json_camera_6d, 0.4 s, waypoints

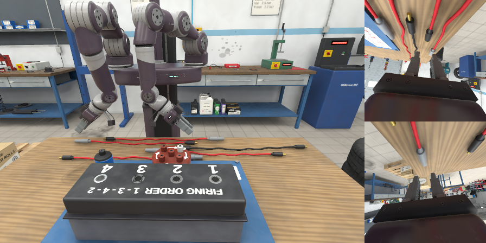R -458 28 802, -69 65 32, -5 41 -91, 29. L 30 33 777, 72 64 26, 4 -41 91, 29. Base. Camera 425, -1 -91 -41
{"right": {"position": [-0.458, 0.028, 0.802], "rotation": [0.720, 0.648, 0.249, -0.049, 0.405, -0.913], "gripper": 0.029}, "left": {"position": [0.030, 0.033, 0.777], "rotation": [-0.690, 0.647, 0.325, 0.043, -0.411, 0.911], "gripper": 0.029}, "base": [0.000, 0.000, 0.000]}

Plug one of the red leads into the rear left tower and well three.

{"right": {"position": [-0.450, 0.084, 0.825], "rotation": [0.720, 0.644, 0.256, -0.049, 0.415, -0.908], "gripper": 0.029}, "left": {"position": [0.037, 0.086, 0.802], "rotation": [-0.692, 0.642, 0.331, 0.048, -0.416, 0.908], "gripper": 0.029}, "base": [0.000, 0.000, 0.000]}
